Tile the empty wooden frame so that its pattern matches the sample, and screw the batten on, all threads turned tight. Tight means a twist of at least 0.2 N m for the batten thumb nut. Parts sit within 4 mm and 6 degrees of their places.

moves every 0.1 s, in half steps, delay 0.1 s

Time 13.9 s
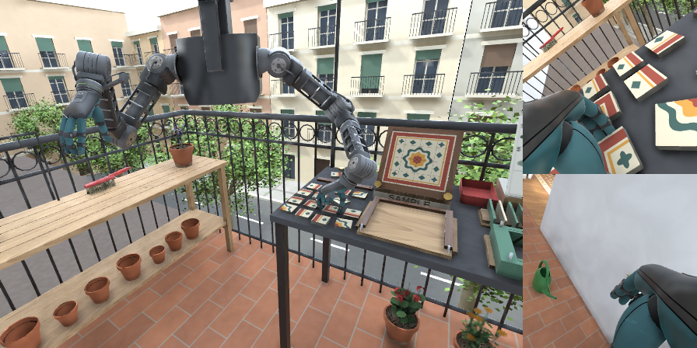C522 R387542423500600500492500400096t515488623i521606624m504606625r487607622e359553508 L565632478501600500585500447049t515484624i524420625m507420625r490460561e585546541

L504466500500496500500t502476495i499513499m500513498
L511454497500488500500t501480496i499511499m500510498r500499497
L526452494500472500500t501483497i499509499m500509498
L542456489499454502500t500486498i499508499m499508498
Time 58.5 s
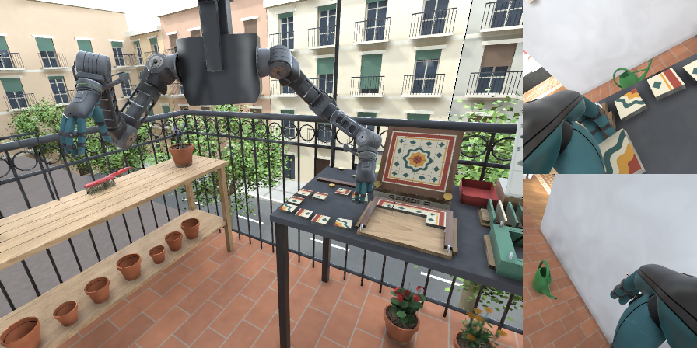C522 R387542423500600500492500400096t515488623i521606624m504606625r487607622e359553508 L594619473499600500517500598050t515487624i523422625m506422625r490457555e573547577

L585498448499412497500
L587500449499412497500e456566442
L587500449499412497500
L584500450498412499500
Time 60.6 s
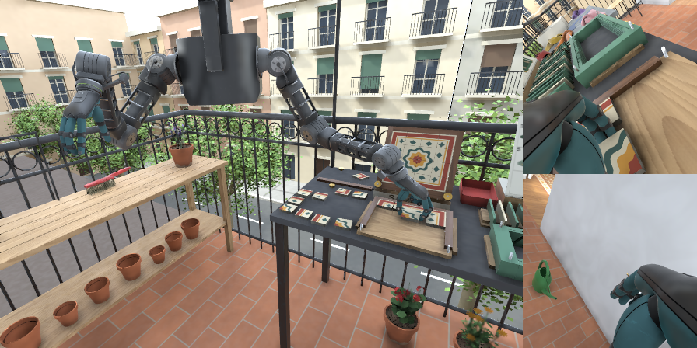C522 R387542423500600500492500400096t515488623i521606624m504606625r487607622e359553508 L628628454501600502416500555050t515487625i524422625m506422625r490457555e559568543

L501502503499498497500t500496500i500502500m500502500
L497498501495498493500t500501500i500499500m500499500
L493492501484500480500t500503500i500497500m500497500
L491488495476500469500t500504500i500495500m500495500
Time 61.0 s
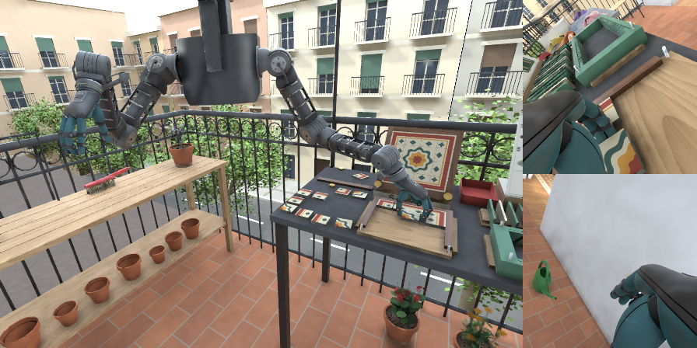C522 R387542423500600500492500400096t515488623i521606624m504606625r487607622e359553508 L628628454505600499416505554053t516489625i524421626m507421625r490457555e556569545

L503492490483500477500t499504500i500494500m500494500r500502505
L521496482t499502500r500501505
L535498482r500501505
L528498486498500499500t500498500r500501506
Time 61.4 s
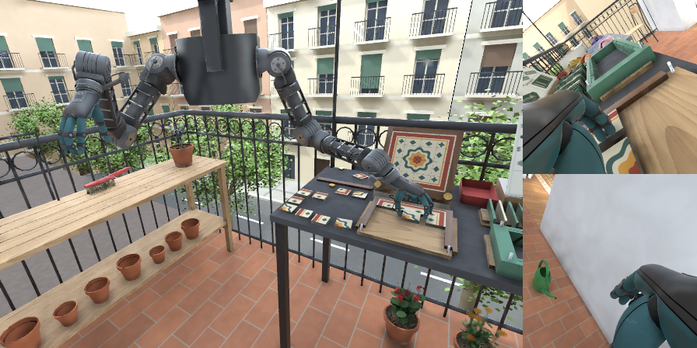C522 R387542423500600500492500400096t515488623i521606624m504606625r487607622e359553508 L631627451517598489418520553064t515494625i524415626m507415625r490459560e554570545

L513500493
hold
Lt501497500r500500501
Lt501496500r500500501
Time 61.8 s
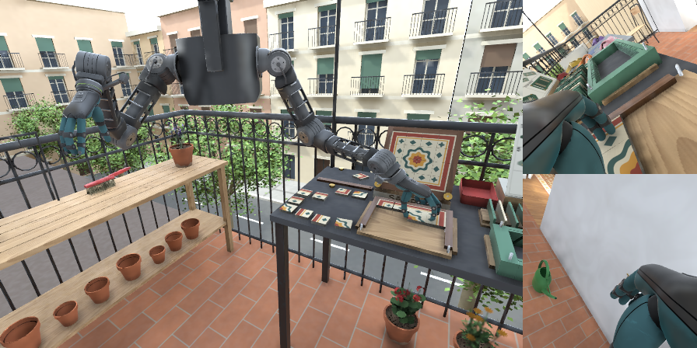C522 R387542423500600500492500400096t515488623i521606624m504606625r487607622e359553508 L633627450517598489418521553065t515495624i524415626m507414625r490460566e555569543

Lt501495500
L496496503
L490488506500502500500t501494500
L482474508502510501500
L474462511503520504500t500498500
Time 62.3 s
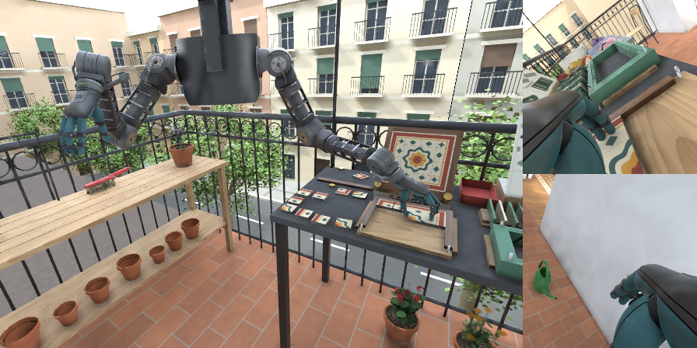C522 R387542423500600500492500400096t515488623i521606624m504606625r487607622e359553508 L631624451517598488419521555060t515489624i524415626m507414625r490460566e555569546

L452470517508542507500t500502500
L428486525510564510500e572440593
L409498530514580512500
L399500532517586511500
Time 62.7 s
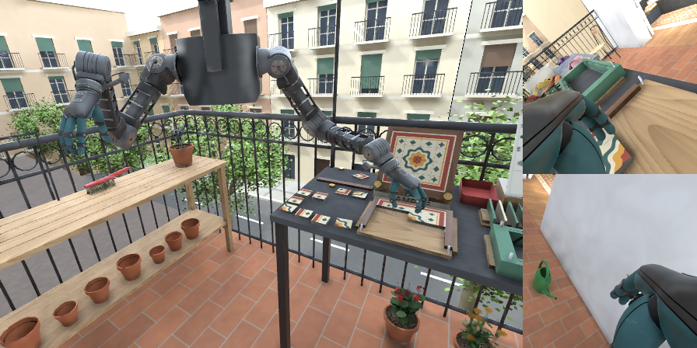C522 R387542423500600500492500400096t515488623i521606624m504606625r487607622e359553508 L618620456508599490446512583062t515491624i524415626m507414625r490460566e568559563

L394500529519588510500
L393500531519590508500
L393502533511590506500e568410500
L393502533504590505500e540440497
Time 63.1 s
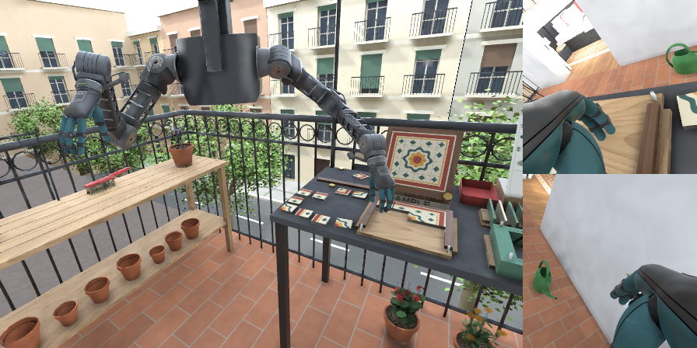C522 R387542423500600500492500400096t515488623i521606624m504606625r487607622e359553508 L596620463501600500506500600062t515491624i524415626m507414625r490460566e585537569

L393502533501588503500
L393500533499588502500
L395500534501590503500
L393500533501590503500
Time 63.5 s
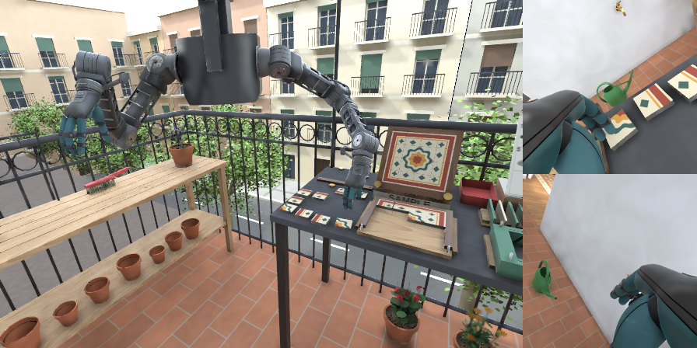C522 R387542423500600500492500400096t515488623i521606624m504606625r487607622e359553508 L574620470500600500563500578062t515491624i524415626m507414625r490460566e589533567

L394500532499590502500
L394500532499588502500
L395500534502588501500
L395498534502588501500
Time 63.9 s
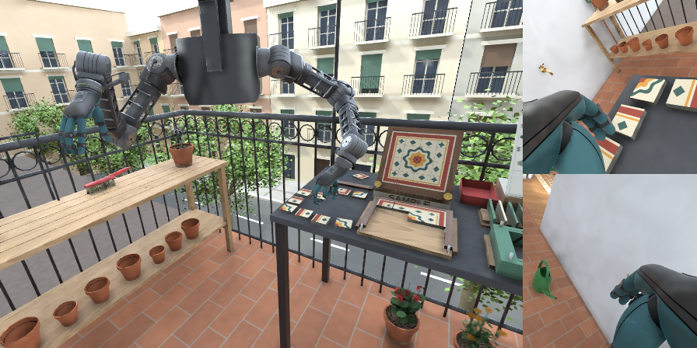C522 R387542423500600500492500400096t515488623i521606624m504606625r487607622e359553508 L552620476500600500597500526062t515491624i524415626m507414625r490460566e591533558

L396500533500590500500
L397502531500588500500
L408506528500578500500
L423510524502564501500
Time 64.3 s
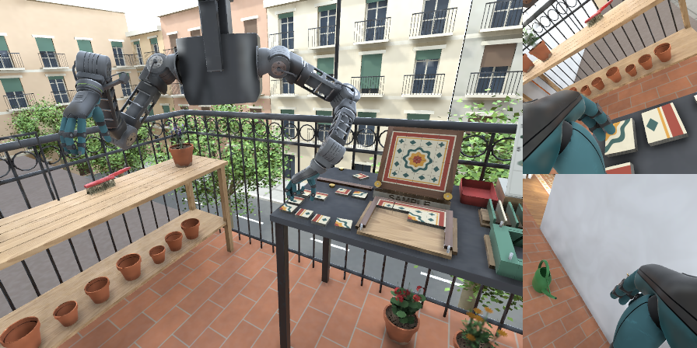C522 R387542423500600500492500400096t515488623i521606624m504606625r487607622e359553508 L532620483500600499594499466062t515491624i524415626m507414625r490460566e590538544

L444520520502546501500
L464526512500530500500
L482520504500514500500
L495508502
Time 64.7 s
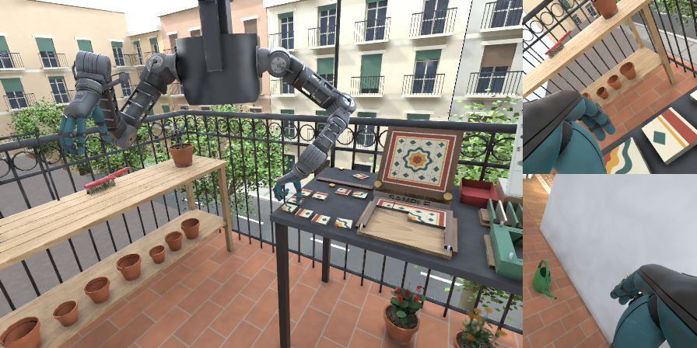C522 R387542423500600500492500400096t515488623i521606624m504606625r487607622e359553508 L523625486500600500583500444062t515491624i524415626m507414625r490460566e585545539

hold
L502500501500500500500
L500504500
L497526501500498500500
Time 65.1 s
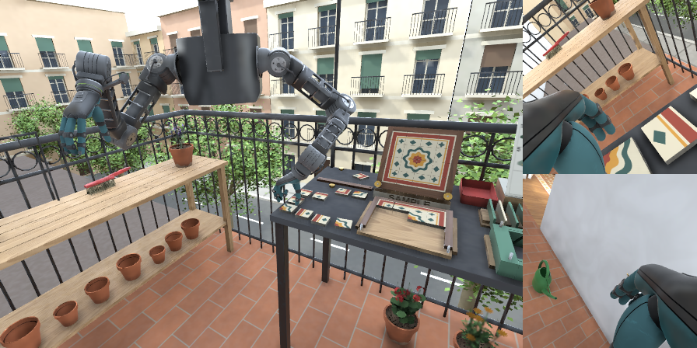C522 R387542423500600500492500400096t515488623i521606624m504606625r487607622e359553508 L523625486500600500583500444062t515491624i524415626m507414625r490460566e585545539

L496546503t500499500i500499500
L495542504t500495500i500502500m500503500r500500499
L499524502i500504500m500505500r500500501
L500510500t499500500i500509500m500505500r500500501
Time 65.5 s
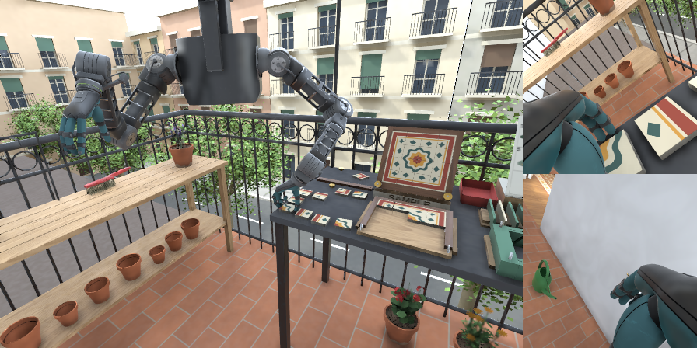C522 R387542423500600500492500400096t515488623i521606624m504606625r487607622e359553508 L522632486500600500583500444057t515488624i524416626m507417625r490460566e582549539

L503506499500498500500i500504500m500505500
Li500505500m500505500
Lt499499500i499501500m500501500r500500499
Lt500486499i499507499m499506499r500500498
Lt501473495i498513498m499512497r500500497
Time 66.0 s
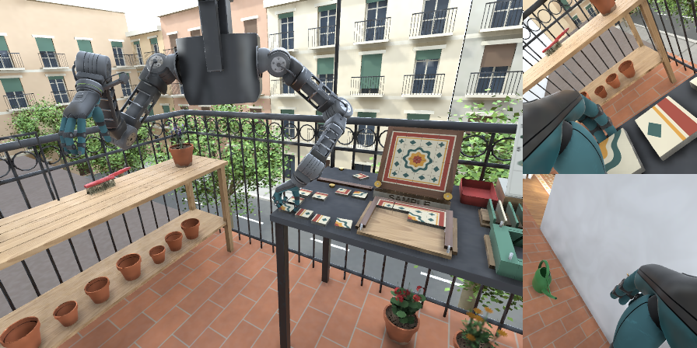C522 R387542423500600500492500400096t515488623i521606624m504606625r487607622e359553508 L522632486499600500583501445054t515488624i524419626m507420625r490460566e582549539

Lt502465492i498517497m499516496r500500497
L499504502t502469493i499515498r500500497
L499496502i499516497r500500497
L499486502t501473495i499514498m500514497r500500497
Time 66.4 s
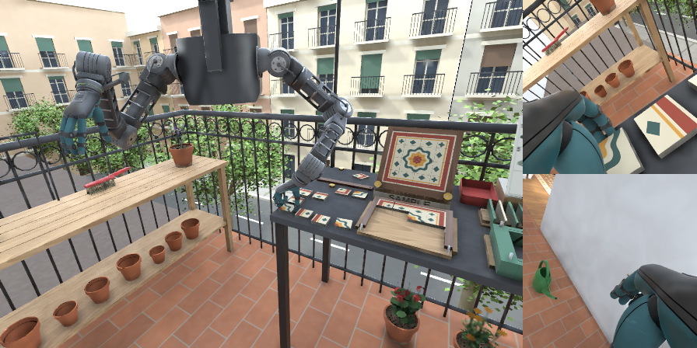C522 R387542423500600500492500400096t515488623i521606624m504606625r487607622e359553508 L522632486500600500583500445049t515486624i524421625m506421625r490460562e582549539

L505466498500498500500t501477496i499512499m500512498r500500497
L516452495500494500500t501480497i499510499m500510498r500499497
L539450487500482500500t501483497i499509499m500509498r500499497
L563458480500470500500t501485498i500508499m500508498
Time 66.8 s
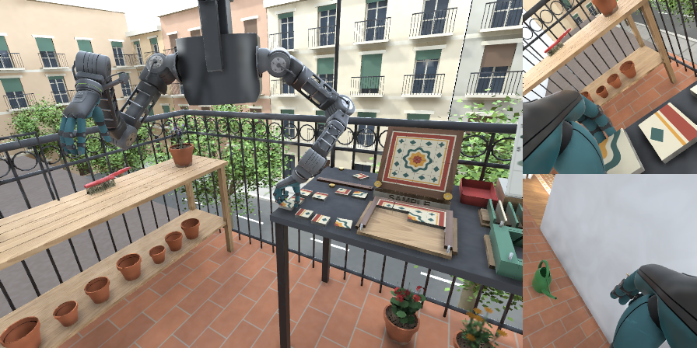C522 R387542423500600500492500400096t515488623i521606624m504606625r487607622e359553508 L524625485500600500585500448050t515486624i524421625m506421625r490459558e587543540

L591470470500456500500t500486498i500507499m500507498r500499498
L610480464500448500500t500485498
L618490462500444500500m500508498r500498499e521458532
L619496460500444500500t501483498i499508499
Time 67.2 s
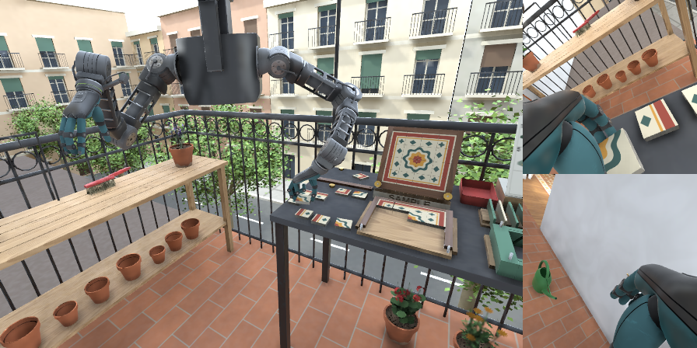C522 R387542423500600500492500400096t515488623i521606624m504606625r487607622e359553508 L544619479500600500597500477050t515486624i524421625m506421625r490458556e594531546

L618500462500444500500m500509498
L618500462500444500500
L618502462500444500500
L619502460501442498500
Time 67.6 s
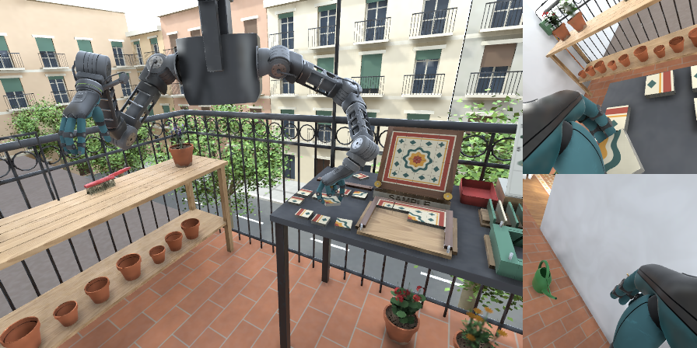C522 R387542423500600500492500400096t515488623i521606624m504606625r487607622e359553508 L569619471499600500598501518050t515486624i524421625m507421625r490456555e594531551

L619500460499442497500e497506501
L619498460499444497500e499504493
L618498462499444497500e499506486
L616500462500444500500t502482497e498508478
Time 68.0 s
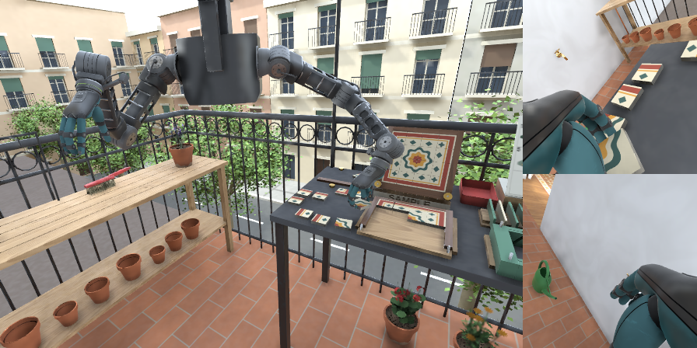C522 R387542423500600500492500400096t515488623i521606624m504606625r487607622e359553508 L594619463500600500583500556050t515486624i524421625m507421625r490456555e593533550

L605502466500450500500
L589504471499458497500
L562506479499470497500
L539510487501482498500
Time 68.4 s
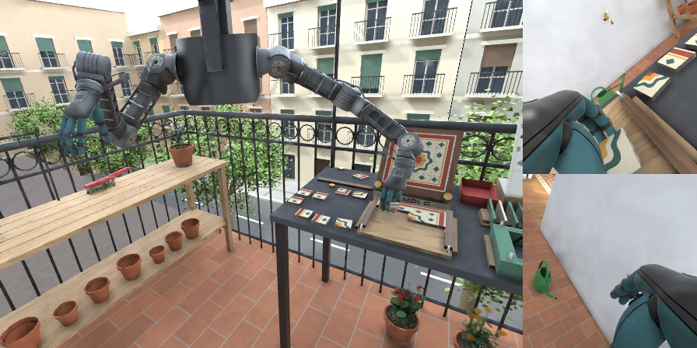C522 R387542423500600500492500400096t515488623i521606624m504606625r487607622e359553508 L614619457499600500560500580050t515486624i524421625m507421625r490456555e592535544

L519508494501492498500
Li499509499m499509498
L500500500
hold
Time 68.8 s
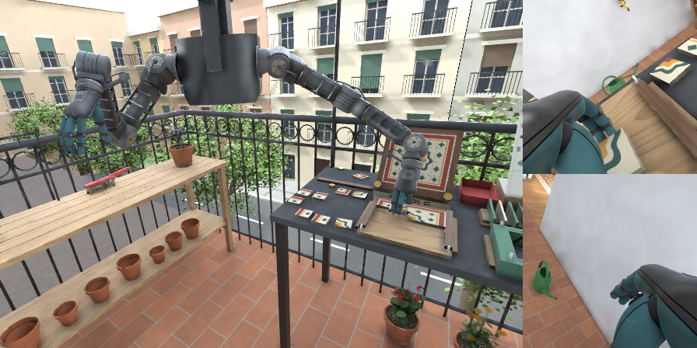C522 R387542423500600500492500400096t515488623i521606624m504606625r487607622e359553508 L618621456500600500555500583050t515486624i524421625m506421625r490456555e592535543

L498502499
L499518497498500499500
L499534497496498500500
L500534496
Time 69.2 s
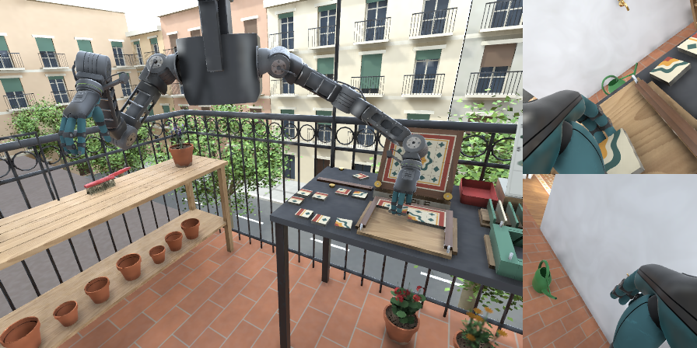C522 R387542423500600500492500400096t515488623i521606624m504606625r487607622e359553508 L617624455500600499555501584050t515486624i524421625m506421625r490456555e590538542

L505524496
L510514494
L509508496
L504506497
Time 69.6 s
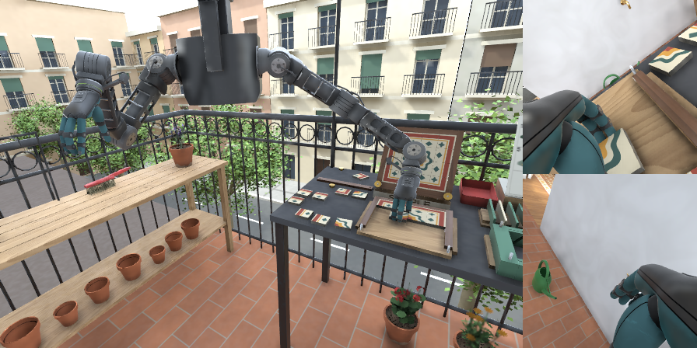C522 R387542423500600500492500400096t515488623i521606624m504606625r487607622e359553508 L618628454500600498555501584050t516486624i524421625m506421625r490456555e588541538

L504504497501500498500t499486498i500507499m500507498
L501500498504500497500t500495500i500502500m500502500
L498496499507500495500t500501500i500499500m500499500
L494490499521498486500t500503500i500497500m500497500
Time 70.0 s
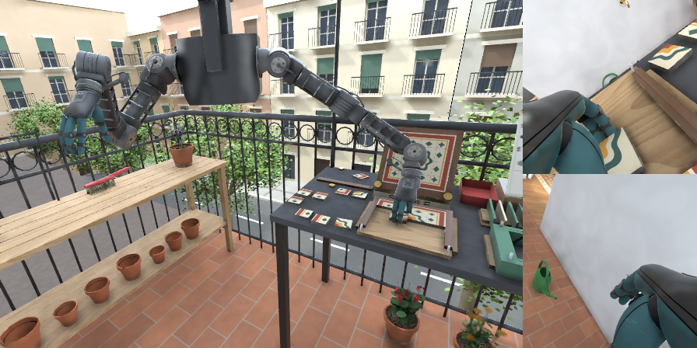C522 R387542423500600500492500400096t515488623i521606624m504606625r487607622e359553508 L618629454501600500555499584052t516487624i524421625m506421625r490456555e589540538

L490486501534498480500t500504500i500495500m500495500
L501488512526498485500t499505500i500495500m500495500r500502504e524456493
L513494523t499503500r500503506
L519500528503500499500t499501500r500503507
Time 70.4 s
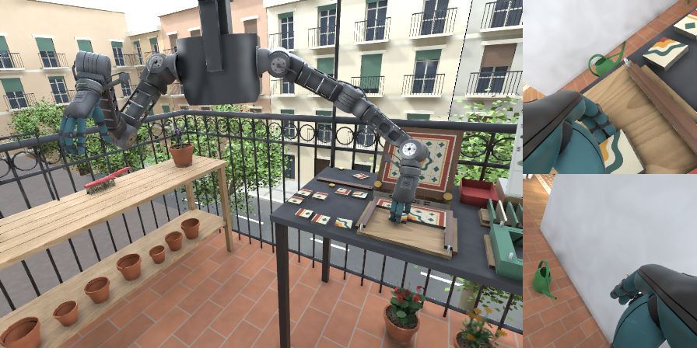C522 R387542423500600500492500400096t515488623i521606624m504606625r487607622e359553508 L618626456511598517552480583062t516492624i524415625m506415625r490458558e593533537

L515502522r500501506
L510500510r500500504
L504500505
Lr500500501
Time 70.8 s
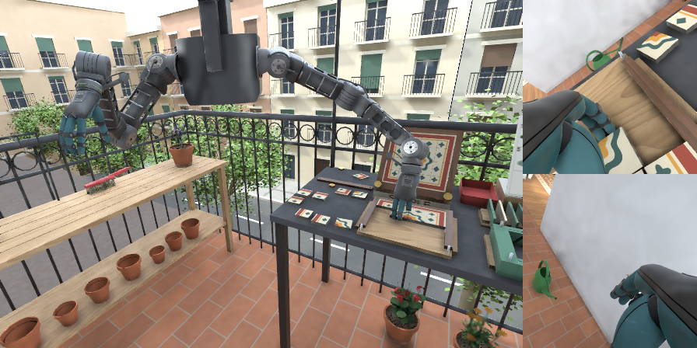C522 R387542423500600500492500400096t515488623i521606624m504606625r487607622e359553508 L621626460511598517553479582063t515492624i524414625m506414625r490460565e594532539

Li500501500
L500500500
L497496494m500501500
L491488491i499502500
L483472498497506501500i499501500
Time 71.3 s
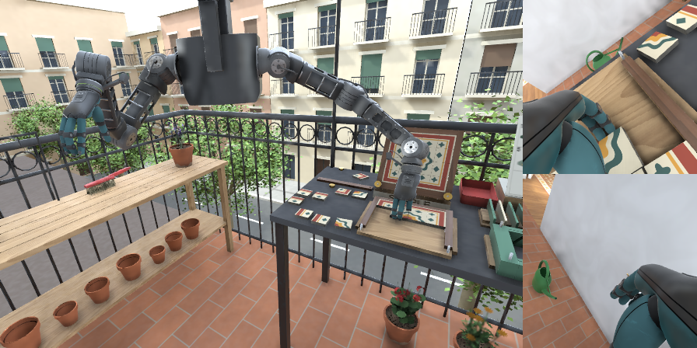C522 R387542423500600500492500400096t515488623i521606624m504606625r487607622e359553508 L621626459511598518553479582063t515492624i524414625m506415625r490460566e594532539

L471462512496514503500
L443470530493530505500
L412488546490544510500
L392500558488554514500e495500561
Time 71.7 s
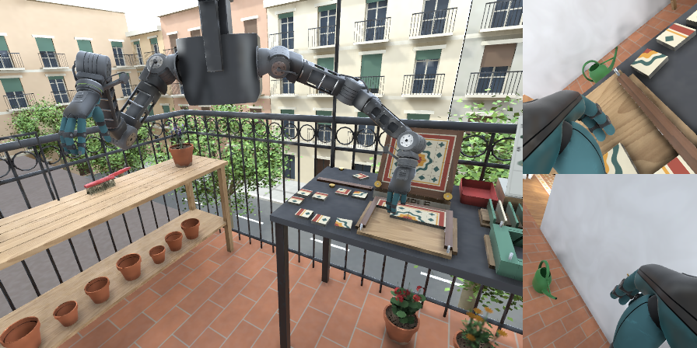C522 R387542423500600500492500400096t515488623i521606624m504606625r487607622e359553508 L612620463511599512565484574062t515492624i523415625m506415625r490460566e596527548

L384500563489560517500e491506554
L383498562491562518500e490506544
L381500561493562517500e491506534
L381502561496562512500e496498520
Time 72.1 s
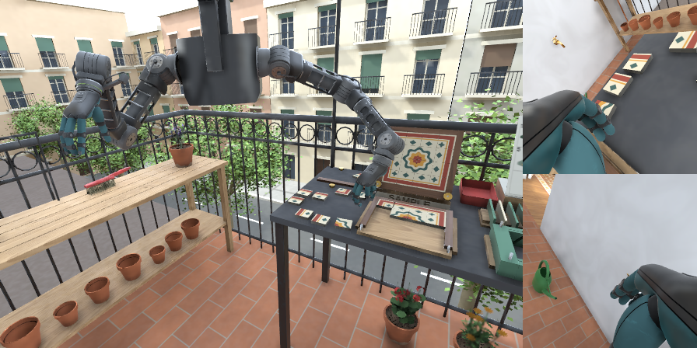C522 R387542423500600500492500400096t515488623i521606624m504606625r487607622e359553508 L585620476502600500593498537062t515492624i523415625m506415625r490460566e594527558

L381502561500562504500e502490508
L379500560502562501500e507486495
L379500560502560501500e509486487
L379500560501560503500e510488473
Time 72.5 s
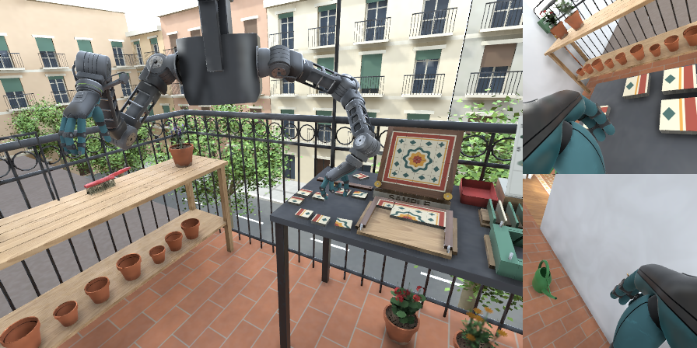C522 R387542423500600500492500400096t515488623i521606624m504606625r487607622e359553508 L563620487501600499600499499062t515492624i523415625m506415625r490460566e595525558

L382500559501560503500
L396504550502554501500
L413512544500544500500
L437522532500532500500
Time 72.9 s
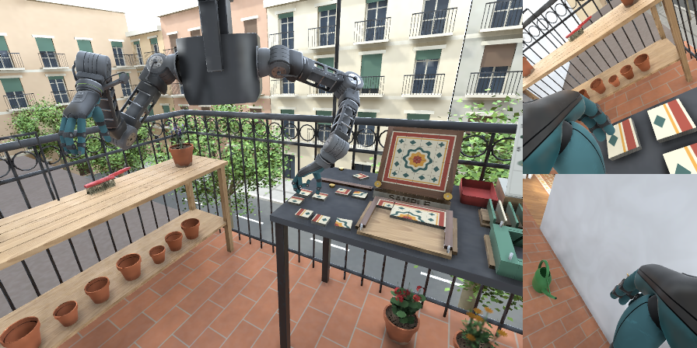C522 R387542423500600500492500400096t515488623i521606624m504606625r487607622e359553508 L538621499501600500590499456062t515492624i523415625m506415625r490460566e596526550

L459526521501520503500
L479518509502510501500
L494508503
hold
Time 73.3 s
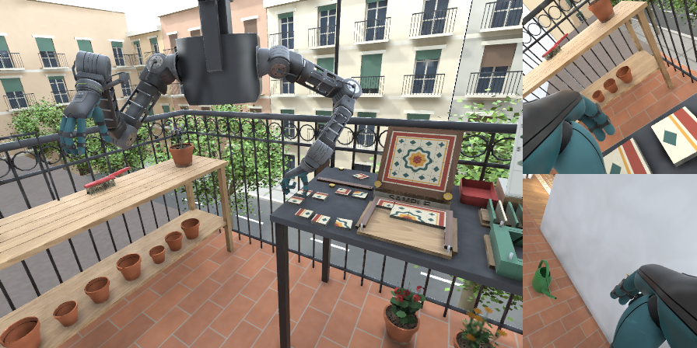C522 R387542423500600500492500400096t515488623i521606624m504606625r487607622e359553508 L532625502500600500585500448062t515492624i523415625m506415625r490460566e593531549

hold
L500524500499498502500
L502546501499496502500t500499500
L499544502t500494500i500503500m500503500
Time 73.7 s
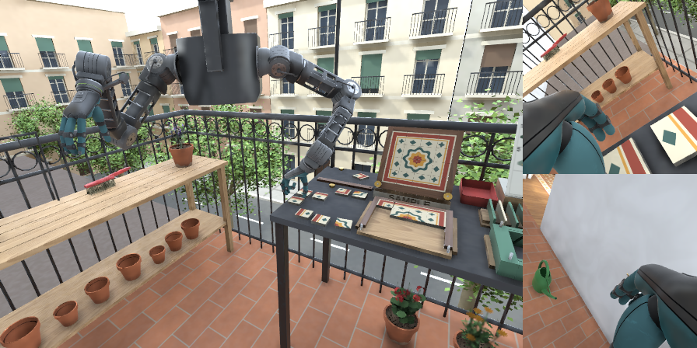C522 R387542423500600500492500400096t515488623i521606624m504606625r487607622e359553508 L532628502500600500586500448062t515492624i523415625m506415625r490460566e592535550

L500524500t500495500i501505500m500505500
L501510498t499500500m500505500
Lt499502500i500505500m500505500
Lt500495500i500503500m500502500
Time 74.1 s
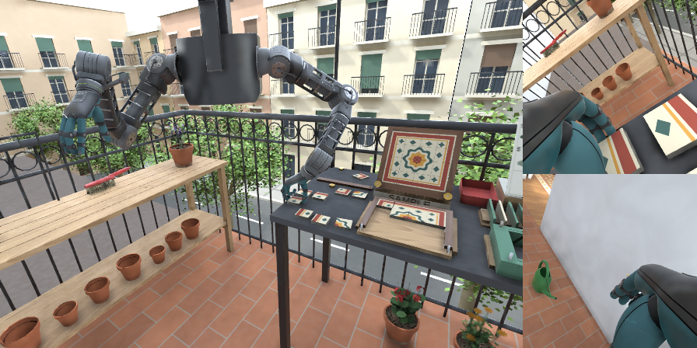C522 R387542423500600500492500400096t515488623i521606624m504606625r487607622e359553508 L532632502500600500586500449054t516489624i524419625m506419625r490460566e590537550

Lt500481498i499508499m500508498r500500498
L503504499t502468494i499514498m500513497r500500497
Lt502466492i498516497m499515496r500500497
L499496502i499517497m499516496r500500497
